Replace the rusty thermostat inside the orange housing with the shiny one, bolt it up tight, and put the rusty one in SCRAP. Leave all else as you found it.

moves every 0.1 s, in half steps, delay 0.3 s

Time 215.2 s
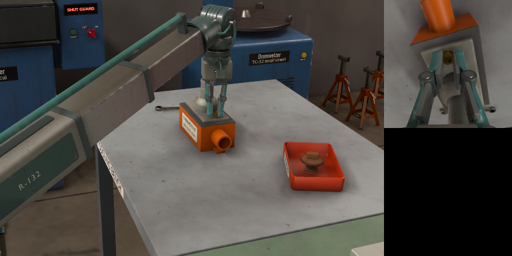C524 R515635584500600500400500499013e500584565

R499500499500628500500
R499500499500628500500
R497500500500630500500
R497500500500630500500
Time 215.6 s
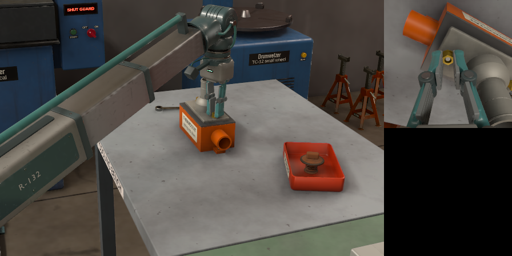C524 R515635584500600500431500572013e500584565

R497500500500630500500
R499500501499628501500
R499500501499628501500
R499500501500630500500
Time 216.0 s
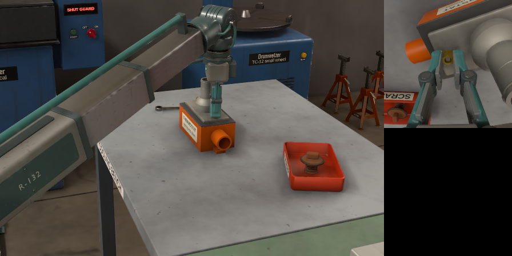C524 R515635584500600500504500600013e500584564

R499500501500632500500
R500500500500634500500
R501500499500632500500
R499500499500632500500
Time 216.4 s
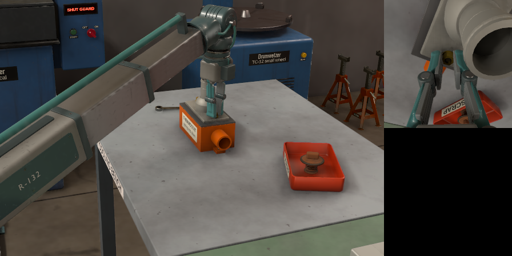C524 R515635584500600500573500568014e500584565

R500500500500606500500
R500500500500564500500
hold
hold
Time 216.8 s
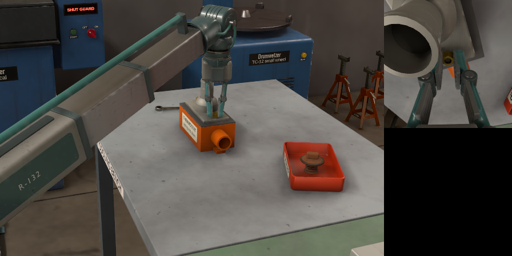C524 R515635584500600500600500493013e500584565

hold
hold
R500500500500502500510
R500500500500502500507
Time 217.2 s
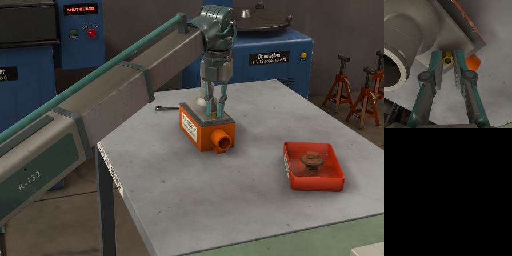C524 R515635584500600500594500467014e500584565

hold
hold
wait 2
R500500500500478500500
R500500500500436500500
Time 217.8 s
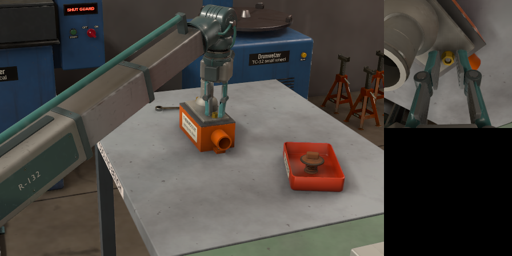C524 R515635584500600500594500466021e500584565

R500500500500398500500
R500500500500380500500
R500500500500376500500
R500500500500374500500
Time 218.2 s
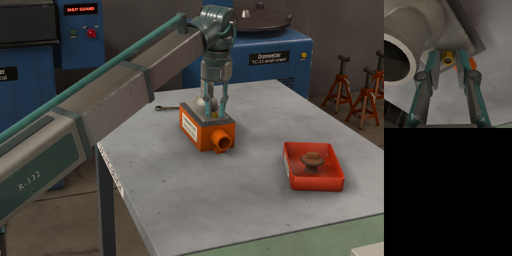C524 R515635584500600500599500488021e500584565

R500500500500374500500
R500500500500374500500
R500500500500374500500
R500500500500374500500
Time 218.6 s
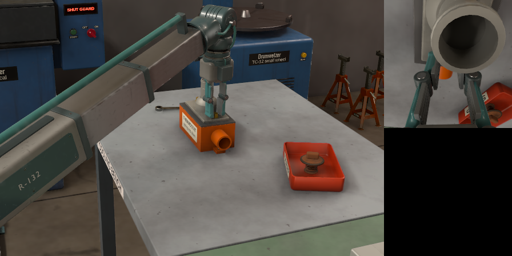C524 R515635584500600500579500561021e500584565

R500500500500374500500
R500500500500374500500
R500500500500374500500
R500500500500374500500
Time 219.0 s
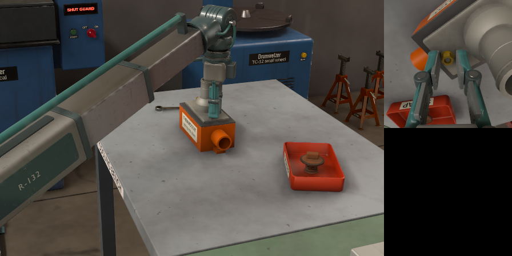C524 R515635584500600500513500599021e500584565

R500500500500374500500
R500500500500374500500
R500500500500374500500
R500500500500374500500
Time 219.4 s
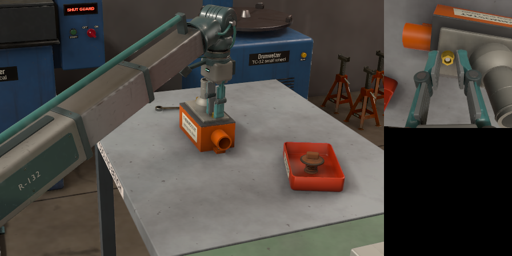C524 R515635584500600500439500579021e500584565

R500500500500374500500
R500500500500374500500
R500500500500374500500
R500500500500374500500
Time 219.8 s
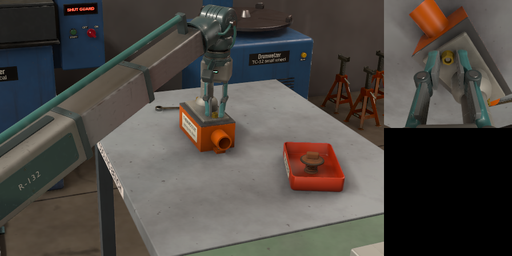C524 R515635584500600500401500512021e500584565

R500500500500374500500
R500500500500374500500
R500500500500374500500
R500500500500374500500
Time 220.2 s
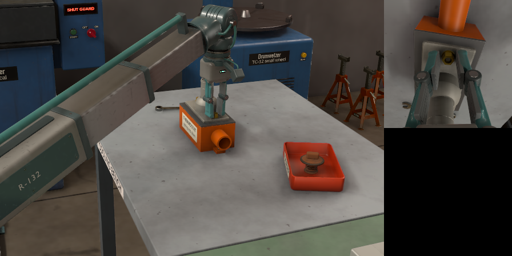C524 R515635584500600500415500447021e501584565

R500500500501374499500
R500500500501374499500
R500500500500398500500
R500500500500440500500
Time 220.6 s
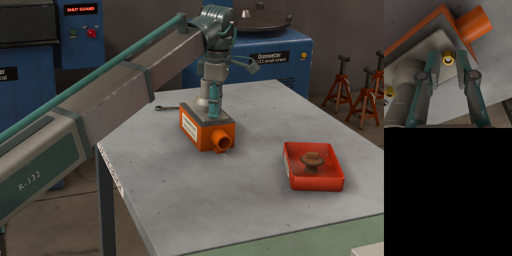C524 R515635584500600500488500401021e501584565

hold
hold
hold
R500500500500500500479
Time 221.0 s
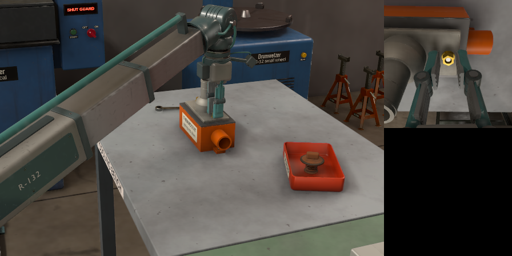C524 R515635584500600500542500409021e500584565

hold
hold
hold
hold
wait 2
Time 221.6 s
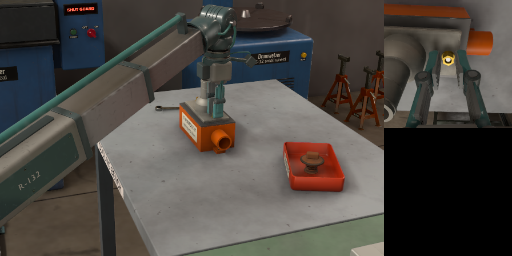C524 R515635584500600500542500409016e500584565

hold
R500500500500508500500
R500500500500546500500
R500500500500590500500
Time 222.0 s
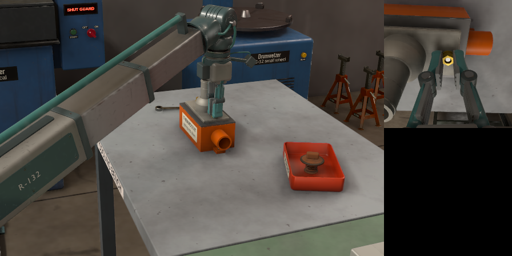C524 R515635584500600500543500409013e500584565

R500502500500620500500
R500502500500630500500
R500502500500632500500
R500502500500630500500
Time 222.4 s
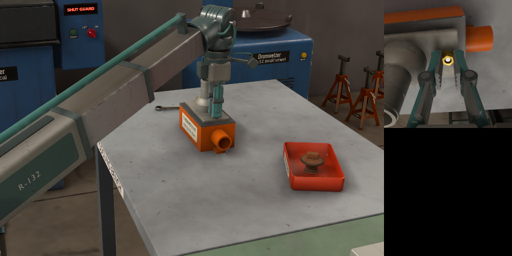C524 R515635584500600500529500404014e500584565

R500500500500630500500
R500500500500630500500
R500500500500632500500
R500500500500632500500
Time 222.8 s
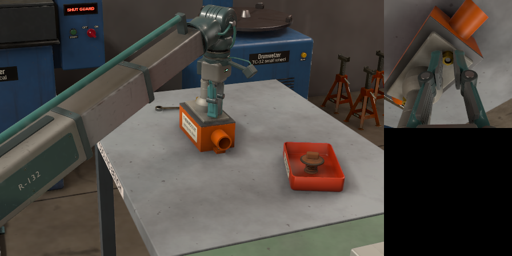C524 R515635584500600500444500417013e500584565

R500500500499632501500
R500500500500630500500
R500500500500628500500
R500500500500630500500
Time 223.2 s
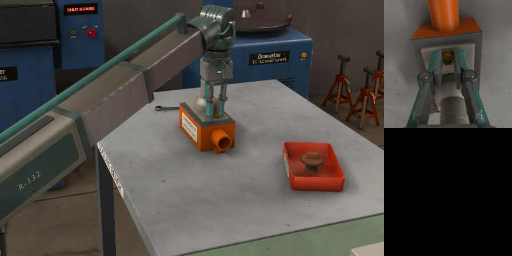C524 R515635584500600500404500473015e500584565

R500502500501632501500
R500502500500632500500
R500502500500630500500
R500500500500630500500
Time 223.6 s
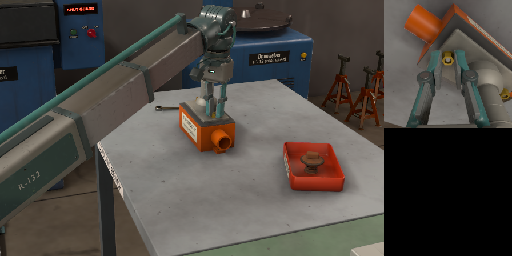C524 R515635584500600500419500559015e500584565

R500500500500630500500
R500500500500632500500
R500500500500632500500
R500500500500630500500
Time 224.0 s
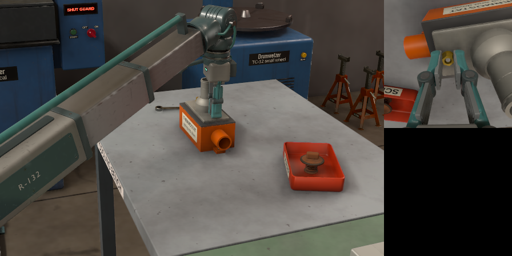C524 R515635584500600500486500599015e500584565

R500500500500630500500
R500500500500630500500
R500500500500632500500
R500500500500624500500
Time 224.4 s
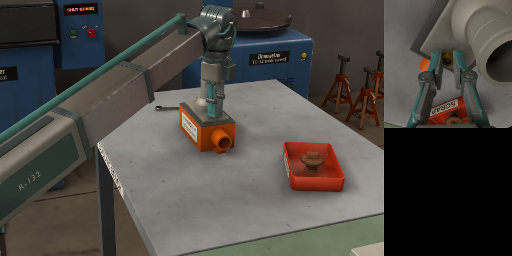C524 R515635584500600500562500578014e500584565

R500500500500588500500
hold
hold
hold
